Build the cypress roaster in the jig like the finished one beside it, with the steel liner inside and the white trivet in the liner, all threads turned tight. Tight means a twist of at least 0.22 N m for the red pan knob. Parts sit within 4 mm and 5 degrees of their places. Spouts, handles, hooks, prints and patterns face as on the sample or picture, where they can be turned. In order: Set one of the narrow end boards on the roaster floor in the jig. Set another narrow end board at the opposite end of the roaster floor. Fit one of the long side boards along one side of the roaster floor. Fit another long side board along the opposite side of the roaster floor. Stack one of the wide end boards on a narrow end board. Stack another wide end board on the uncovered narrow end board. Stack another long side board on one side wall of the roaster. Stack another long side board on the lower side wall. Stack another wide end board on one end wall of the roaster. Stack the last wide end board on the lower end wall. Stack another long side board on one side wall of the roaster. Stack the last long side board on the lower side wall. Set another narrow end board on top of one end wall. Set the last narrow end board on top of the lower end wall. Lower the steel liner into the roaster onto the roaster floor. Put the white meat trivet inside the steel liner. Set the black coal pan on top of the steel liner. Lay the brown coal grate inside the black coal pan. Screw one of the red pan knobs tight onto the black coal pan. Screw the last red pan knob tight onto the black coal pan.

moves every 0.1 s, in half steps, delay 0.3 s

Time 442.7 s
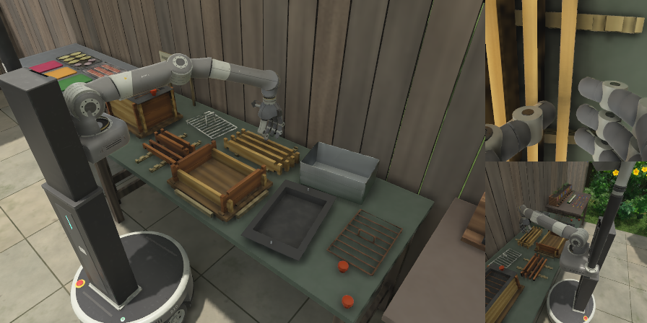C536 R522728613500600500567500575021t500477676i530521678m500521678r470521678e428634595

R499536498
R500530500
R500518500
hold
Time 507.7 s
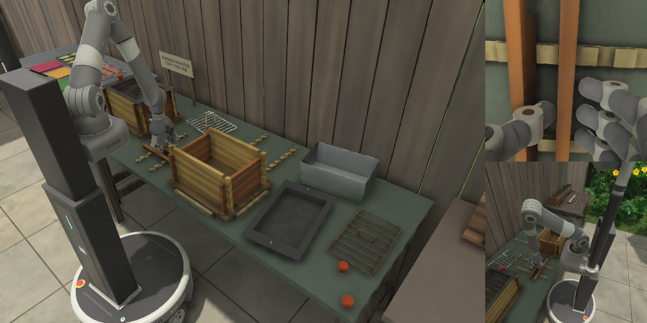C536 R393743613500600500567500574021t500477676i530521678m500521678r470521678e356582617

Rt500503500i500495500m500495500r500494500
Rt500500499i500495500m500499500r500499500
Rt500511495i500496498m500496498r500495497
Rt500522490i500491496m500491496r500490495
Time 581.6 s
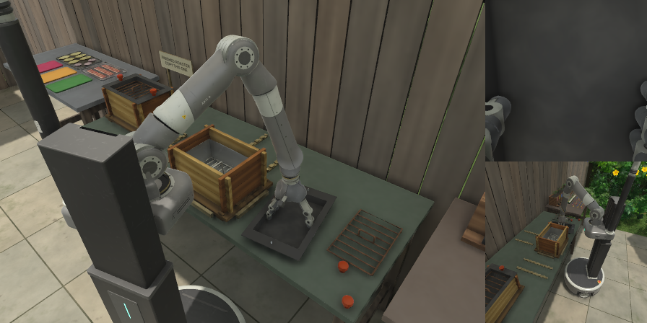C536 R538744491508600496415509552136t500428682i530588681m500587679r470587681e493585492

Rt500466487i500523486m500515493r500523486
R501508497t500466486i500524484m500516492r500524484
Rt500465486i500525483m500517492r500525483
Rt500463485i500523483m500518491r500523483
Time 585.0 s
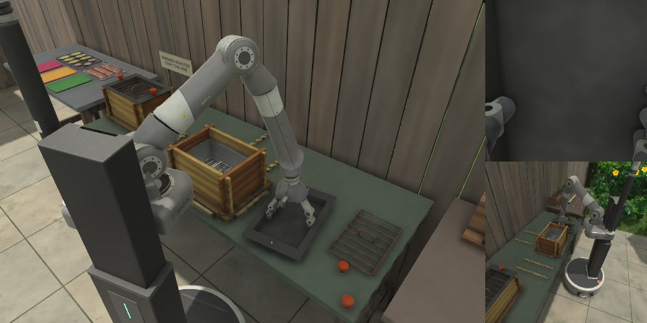C536 R539744490508600495415509552135t500432681i530591677m500591678r470591680e493585491

Ri500535478m500529482r500530478
Rm500530482r500528479
R502502499i500535477
R500494500502500504500i500536476m500531482
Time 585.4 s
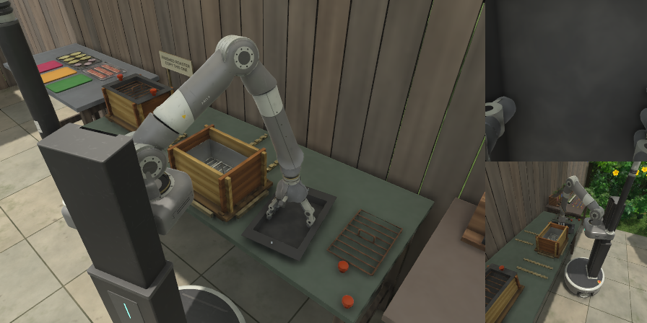C536 R539744490508600495415509552135t500432681i530591678m500590677r470590678e493586492

R500488500503500501500
R500480500t500443472i500536476m500531481r500528484
R500476500500500500500t500442472
R500478500r500527485
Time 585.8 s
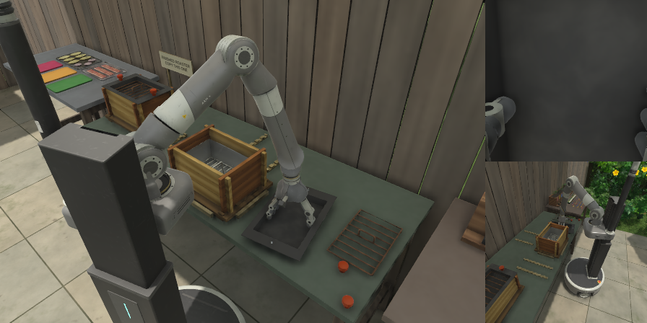C536 R539744490508600495415509552135t500433682i530592678m500592678r470591676e492585492

Ri500536476m500531481
Rt500442471r500528485
hold
Ri500536475m500531480r500529484
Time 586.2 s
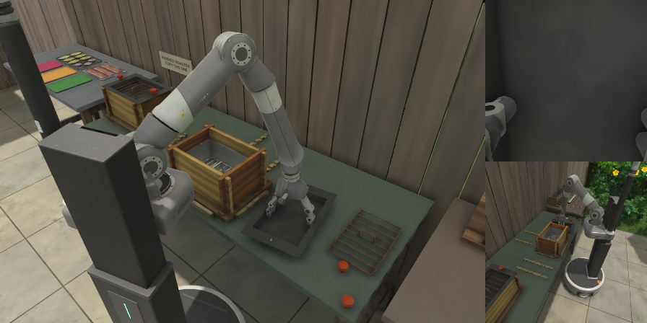C536 R539741490508600495415510552136t500433682i530592678m500592677r470591676e491583491

Rr500529484
hold
Rt500441470m500532481
Rm500532481
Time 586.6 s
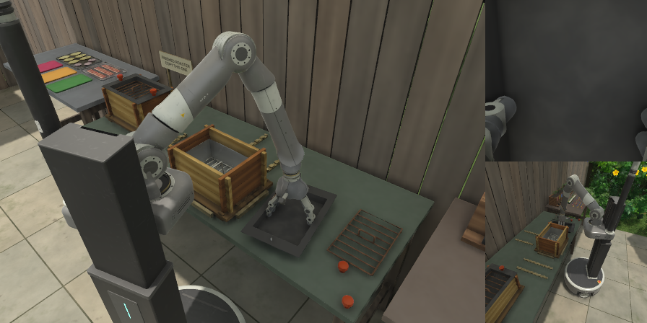C536 R539741490508600495415510552136t500433682i530592676m500592677r470592677e491583491

Rr500529483
hold
hold
Ri500535477m500531480
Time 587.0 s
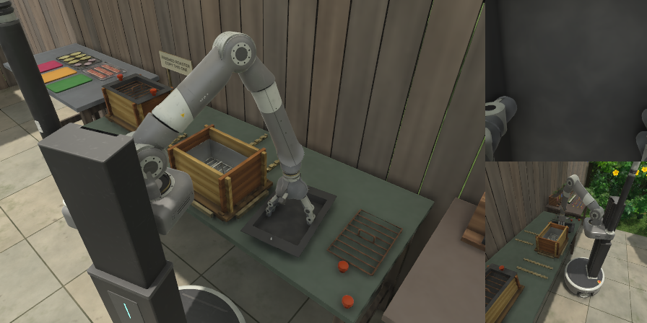C536 R539741490508600495415510552136t500434683i530593676m500593677r470592677e491583491

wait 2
Rt500440469i500534478m500530480
Ri500534479
Rt500439469i500533479m500530480
Ri500532480
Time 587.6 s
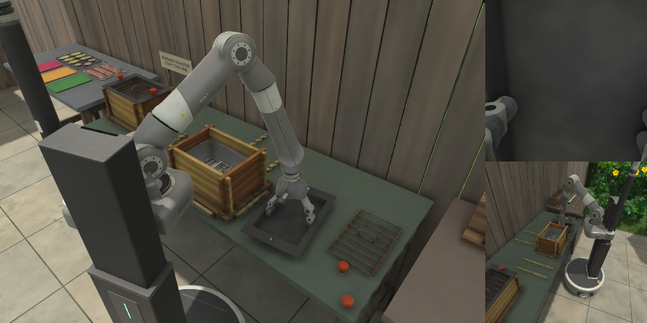C536 R539741490508600495415510552136t500434683i530593676m500593677r470593677e491583491

hold
R500492500i500532479m500530481
R500480500500502500500
R500462500500504500500
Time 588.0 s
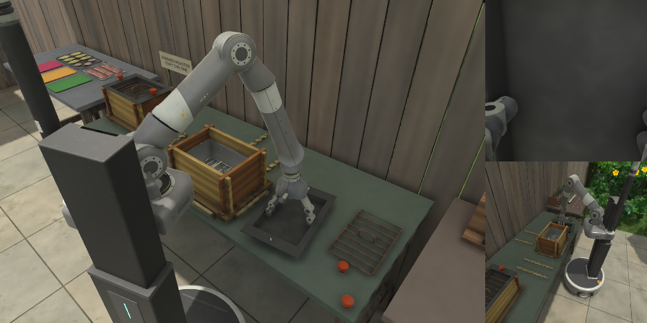C536 R539741490508600495415510552136t500434682i530594677m500593676r470593677e491583491

R498434501500508500500i500532479
R497410499500514500500e442446500
R498396501500516500500e432440498
R497390504501516502500i500531478e429442493
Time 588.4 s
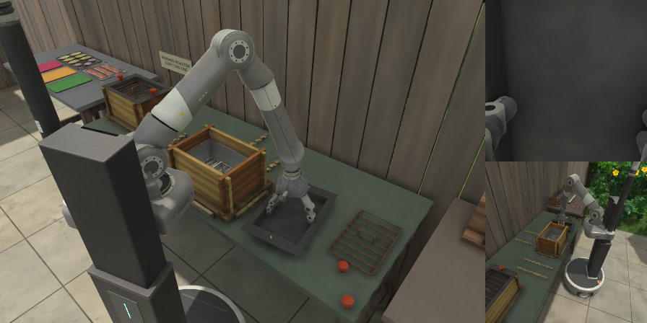C536 R539733490508599494417510555136t500433682i530593677m500593677r470593677e486577491

R492390506501518502500e426444490
R483392511500518500500e425446489
R471396519498520501500r500529482e422450488
R463406528498524501500e424458487
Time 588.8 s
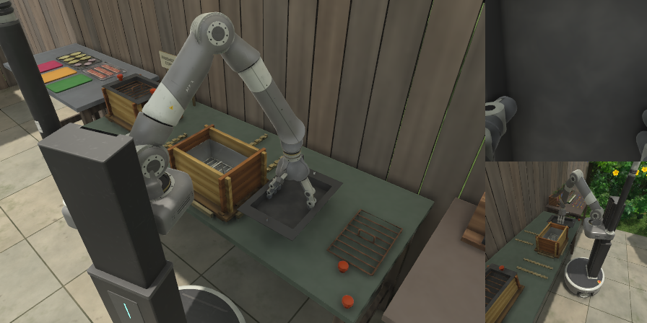C536 R539713490508600494423510564136t500433682i530593677m500592677r470592677e471565490

R462430531500530500500e437470491
R464454527500534500500m500531481e454482498
R465472524499534503500i500532480e464490505
R464478527499534503500r500529481
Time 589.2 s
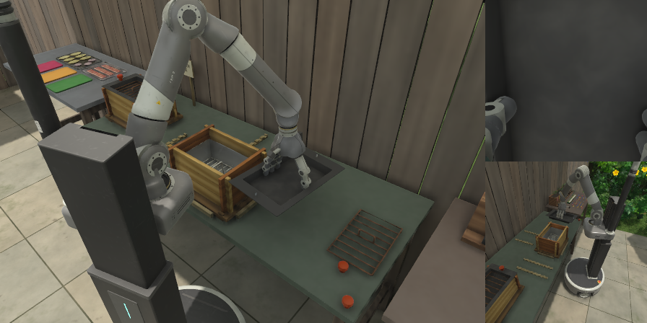C536 R531691496507599493439510578136t500433682i530593676m500592677r470592677e455556487

R460482531500536500500
R454486534500536500500
R449492537501534502500i500531481r500530482
R445494541501534502500
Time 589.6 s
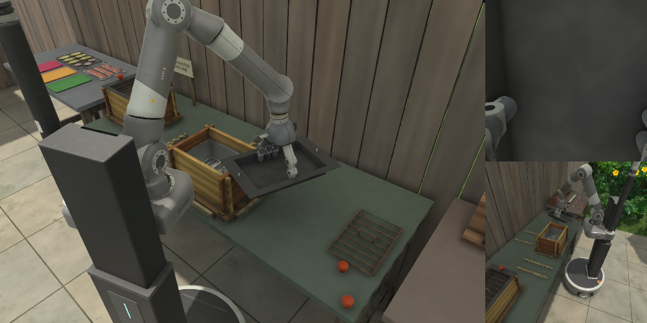C536 R524687501504599491460510591136t500433682i530593676m500593677r470592677e447554489

R440494541500534500500
R440494541500534500500
R441494543501534502500e462498508
R440496546501534502500
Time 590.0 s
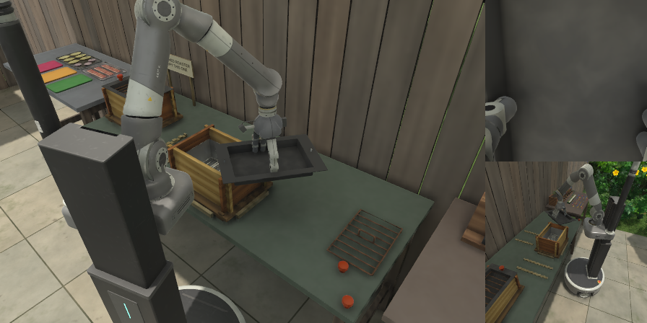C536 R513687509501599490487510599136t500433682i530593676m500593677r470592676e440553491

R429496551500534500500
R419494557502534499500i500531481
R414494561503534501500m500530482
R414494561501534502500i500530482
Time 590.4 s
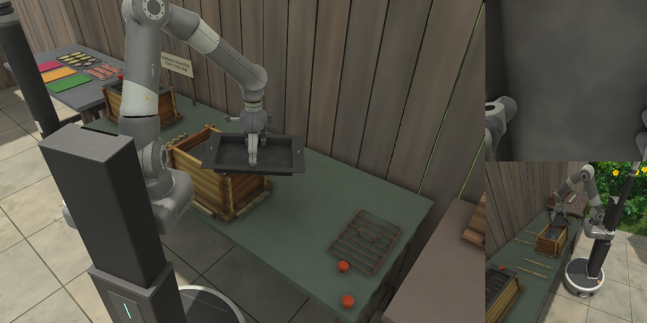C536 R500686519499599489515511598136t500433682i530593676m500593677r470592676e431554493

R415496563501530502500r500530483e453504508
R415498563501526502500i500530481
R421504556500528500500r500529483
R432508548502530499500
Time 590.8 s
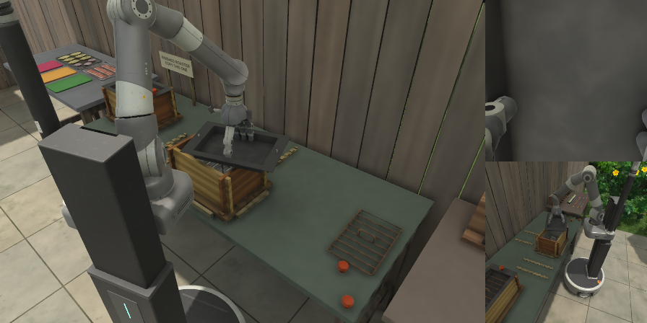C536 R481686533496599490542511590136t500433682i530593677m500593677r470592676e421554495

R454512534503526501500
R476516519503518501500
R490510507503508501500r500530481
R498500501501502502500m500531480
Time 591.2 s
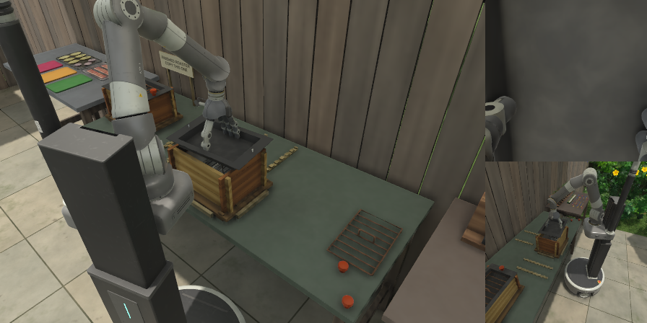C536 R463689545494599491563511577136t500433682i530593678m500592678r470592678e413557498

Ri500530480
Rr500530480
hold
hold
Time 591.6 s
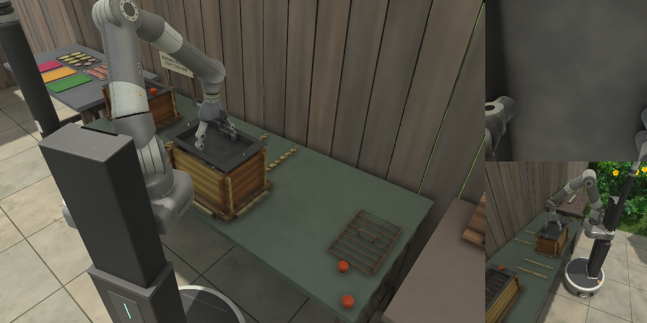C536 R462691546493599492566511574136t500433682i530592677m500592677r470592678e413558500

Ri500531481
Rr500531481
Rm500532480
hold
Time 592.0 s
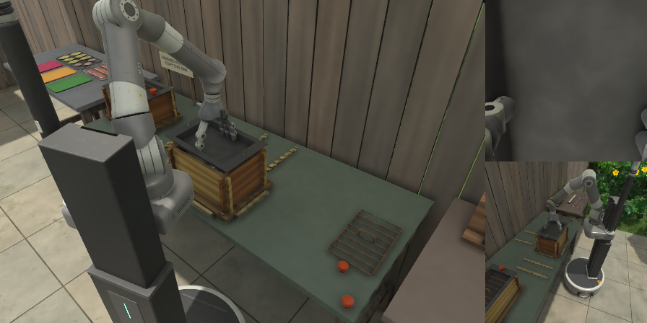C536 R462691546493599492566511574136t500433682i530592677m500592677r470592677e413558500

Rr500532481
hold
Rr500532480
hold
Ri500531481m500532479
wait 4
Rr500533479
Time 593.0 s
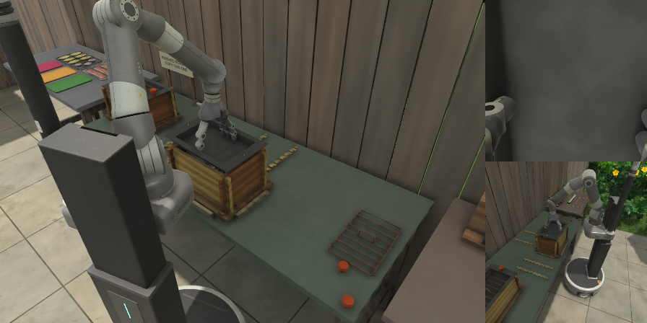C536 R462691546493599492566511574136t500433682i530593677m500592677r470592677e413558500

hold
Rm500533479
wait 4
Rr500534478
R500496500
R500498500499500498500
R498500501496500497500
R498502501m500534479
R499502503497498499500
R501500502i500531480m500533479r500534478
R500502500
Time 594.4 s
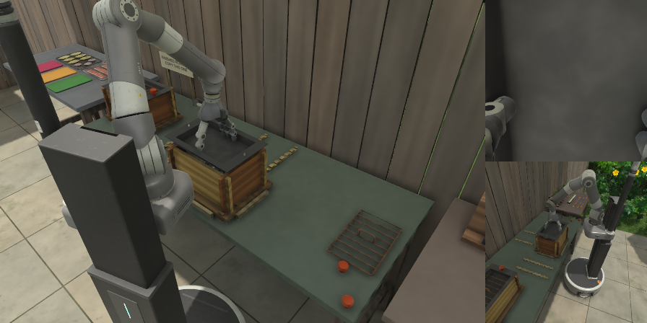C536 R462692546494599490566512574136t500433682i530593677m500592677r470592677e412559501

R500504500
R502506499r500535478
R502506499m500533478
R499506498
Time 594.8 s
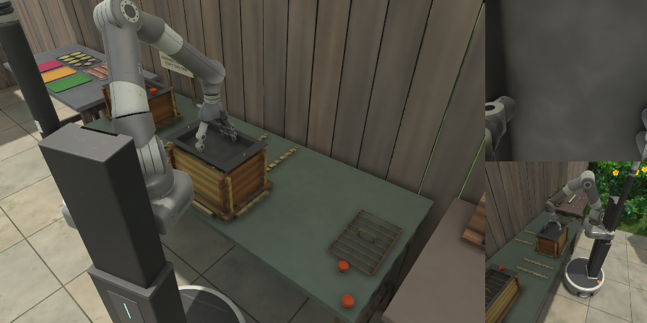C536 R462693546494599489566512574136t500433682i530593677m500593678r470592677e412560503

R499506498i500531481r500535477
R500506500m500533478
R500506500r500535476
R500506500
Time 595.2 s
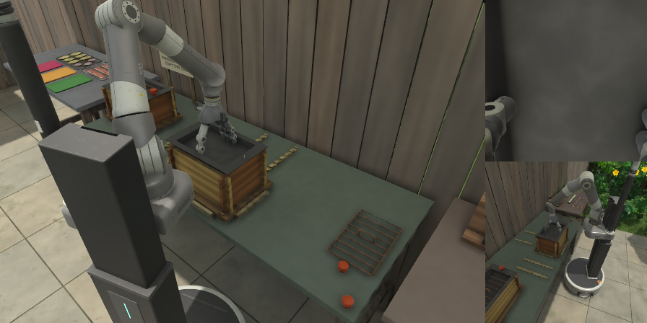C536 R462696546494599489566512574136t500433682i530593677m500593677r470592678e412561505

R499506498r500535474
R500506500r500534475
R500506500r500532476
R502506499i500530481r500530477
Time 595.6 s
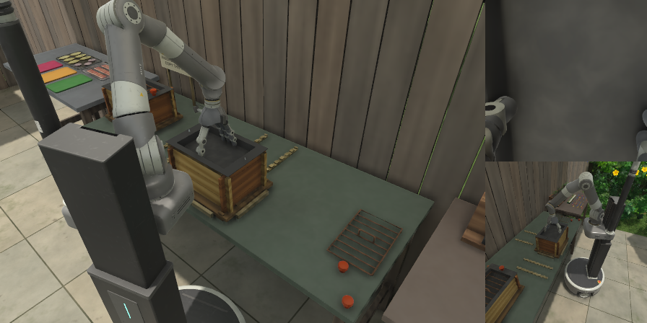C536 R462698546494599489566512574136t500434683i530594677m500593677r470593679e412562506

R502506499r500528479
R500504500r500525481
R500504500r500524481
R499502498i500530480
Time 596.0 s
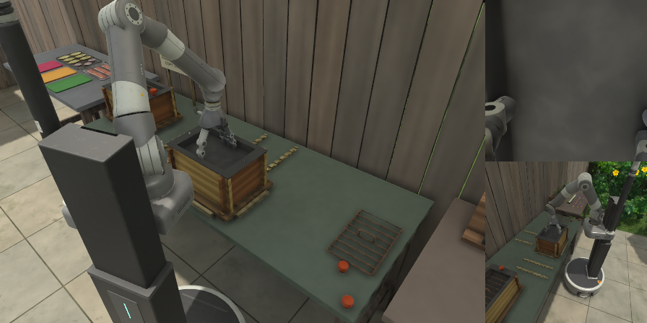C536 R462701546494599489566512574136t500433683i530593677m500593677r470593679e413563508

R499502498r500524485
Rr500522487
Rr500522488
Rr500523489
